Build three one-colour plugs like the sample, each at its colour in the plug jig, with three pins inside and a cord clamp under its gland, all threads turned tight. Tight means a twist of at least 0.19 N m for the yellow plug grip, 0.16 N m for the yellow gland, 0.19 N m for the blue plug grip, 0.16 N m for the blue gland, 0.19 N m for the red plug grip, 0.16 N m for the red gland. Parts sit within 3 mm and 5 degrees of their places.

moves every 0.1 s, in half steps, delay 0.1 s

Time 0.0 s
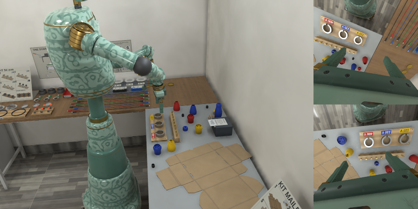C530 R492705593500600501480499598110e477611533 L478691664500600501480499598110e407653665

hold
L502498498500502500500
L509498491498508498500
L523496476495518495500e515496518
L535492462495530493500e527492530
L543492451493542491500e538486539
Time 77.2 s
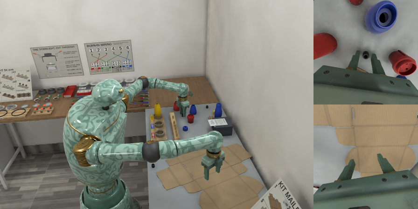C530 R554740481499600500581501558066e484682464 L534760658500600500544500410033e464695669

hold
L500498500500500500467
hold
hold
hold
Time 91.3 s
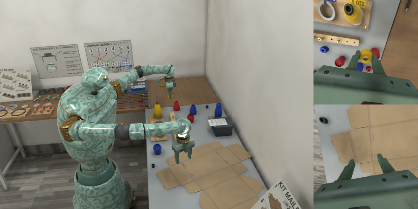C530 R522740510499600500588501548066e450682502 L510725667501600501494499600034e456689709

L427478461498418502500
L427480461500420502500
L431488462500426502500
L447508470500446500500
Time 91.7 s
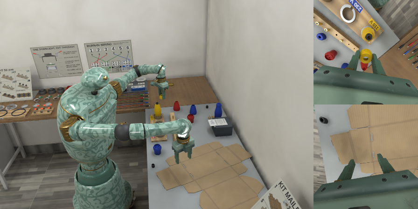C530 R522740510499600500588501548066e450682502 L496721658500600500440500580034e452689711

L465526481498470500500
L482522491498486502500
hold
hold
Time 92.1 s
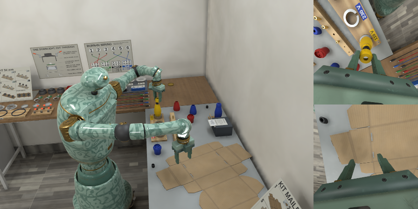C530 R522740510499600500588501548066e450682502 L490725655499600500425500567034e450689712

L498498500
hold
hold
L495502495
L491506491
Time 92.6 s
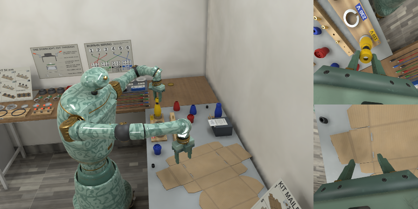C530 R522740510499600500588501548066e450682502 L489725654499600500425500567034e450689712

L491506491
L493506495
L496510499
L498514500
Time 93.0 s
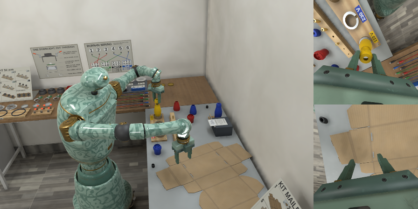C530 R522740510499600500588501548066e450682502 L488727653500600500425500567034e451689712

L498516500
L498518500500508498500
L498512500500546498500
L498506500500588500500
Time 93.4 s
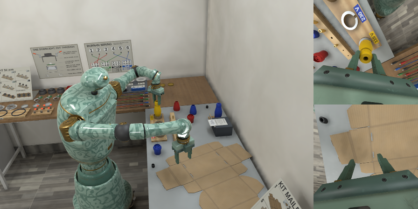C530 R522740510500600500588500548066e450682502 L488730653500600500429500571034e450690712

L500506500500610502500
L500506500500614502500
L500506500500616500500
L500506500500616500500
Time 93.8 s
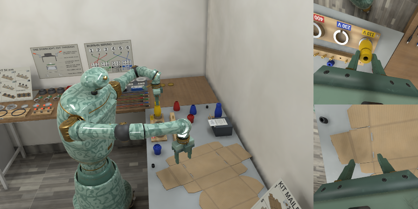C530 R522740510499600500588500548066e450682502 L488730653500600500499500600034e450690712

L500506500500616500500
L500506500500616500500
L498504500500616500500
L498504500500616500500
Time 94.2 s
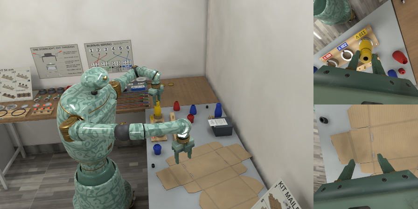C530 R522740510499600500588500548066e450682502 L488730653500600500573500568034e450690712

L500504500500616500500
L500504500500616500500
L500504500500618500500
L498504500500618500500
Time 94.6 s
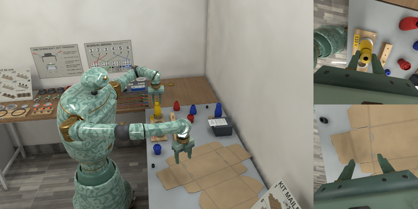C530 R522740510500600500588500548066e450682502 L488730653500600500600500492034e450690712

L498504500500616500500
L498504500500616500500
L498504500500614500500
L498504500498616500500
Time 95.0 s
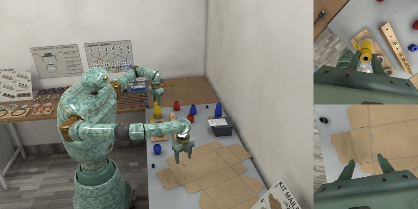C530 R522740510499600500588500548066e450682502 L488730653500600500561500421034e450690712

L498504500498616500500
L500504500500616500500
L500504500500616500500
L498504500500616500500
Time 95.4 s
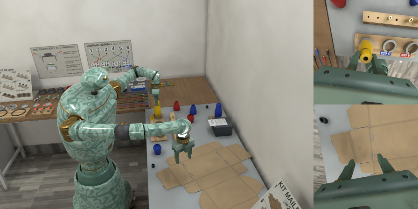C530 R522740510499600500588500548066e450682502 L488730653500600500482500402034e450690712

L498504500498616500500
L498504500500618502500
L500504500500616502500
L500504500498606502500
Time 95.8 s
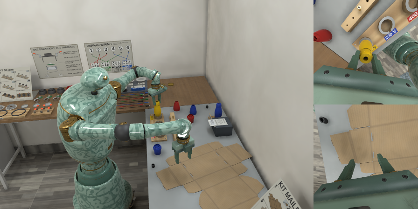C530 R522740510499600500588500548066e450682502 L488730653501600500415501447034e449691712

L498504500498568500500
L498504500500528500500
hold
hold
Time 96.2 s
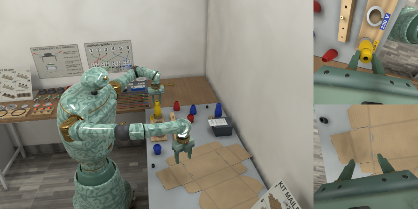C530 R522740510499600500588500548066e450682502 L488730653501600500401501485034e449691712

L498502500500502502510
hold
L500502500500500500500
hold
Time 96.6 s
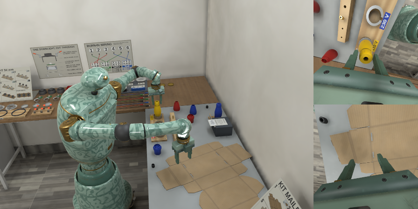C530 R522740510499600500588501548066e450682502 L488731653500600500401500486044e450691712

L498498500500492500500
L498496500500454500500
L500496498500412500500
L498496498500390500500
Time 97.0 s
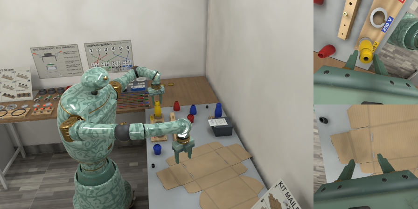C530 R522740510499600500588501548066e450682502 L488731653500600500407500464044e449691712

L498498500500384500500
L498498500500382500500
L500498500502384500500
L500498500502386500500
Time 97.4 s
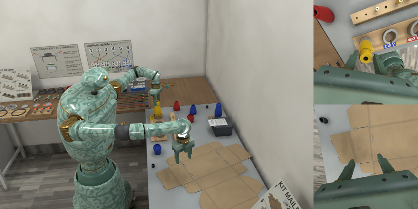C530 R522740510499600500588501548066e450682502 L488730653500600500464500407044e449691712

L500500500500384500500
L498500500500384500500
L498500500500384500500
L498500500500386502500
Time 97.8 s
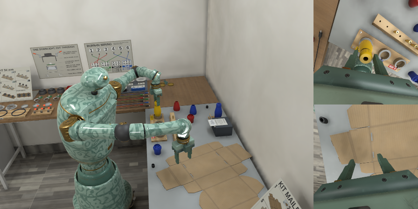C530 R522740510499600500588501548066e450682502 L488730653500600500546500411044e449691712

L500498500500384502500
L500498500502384500500
L498498500502384500500
L498500500500386500500
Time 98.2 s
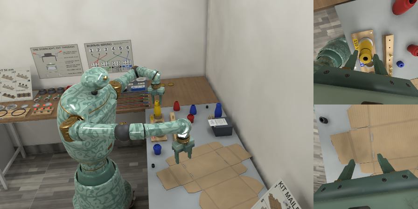C530 R522740510499600500588501548066e450682502 L488730653500600500597500475044e450691712

L498500500500386500500
L500500500500384500500
L500498498500384502500
L498498498500384502500
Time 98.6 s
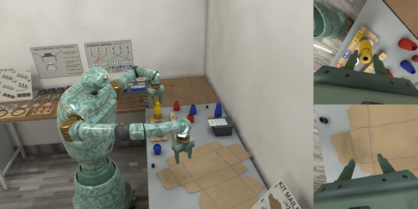C530 R522740510499600500588501548066e450682502 L488730653500600500583500556044e449691712

L498500500502386500500
L498500502502386500500
L500498500500384500500
L500498500500384500500
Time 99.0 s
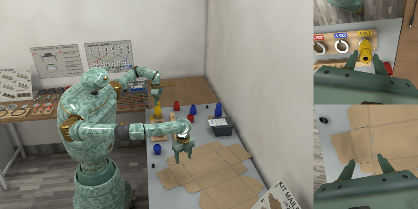C530 R522740510499600500588501548066e450682502 L488730653500600500515500599044e450691712

L500498500500392500500
L498498500500432500500
hold
L498500500500496500500
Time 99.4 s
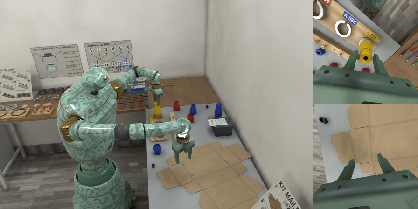C530 R522740510499600500588501548066e450682502 L488730653500600500454500589044e450691712

hold
L500500500500500500460
L500498500500500500460
L498498500500502500465
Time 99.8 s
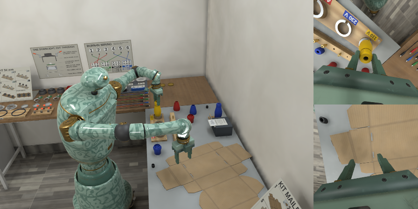C530 R522740510499600500588501548066e450682502 L488730653500600500453500588035e450691712

hold
L498498500500508500500
L498498500500548500500
L498500500500592500500
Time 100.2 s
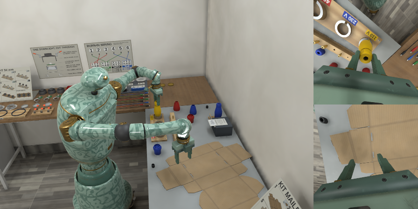C530 R522740510499600500588501548066e450682502 L488730653500600500459500591035e450691712

L498500500500614500500
L498500500500616500500
L498500500498620500500
L498500500498618500500
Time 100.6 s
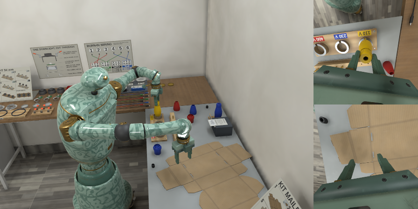C530 R522740510499600500588501548066e450682502 L488731653500600500538500592034e450691712

L498500498500618500500
L498500498500618500500
L498500498498620500500
L498500500498620502500
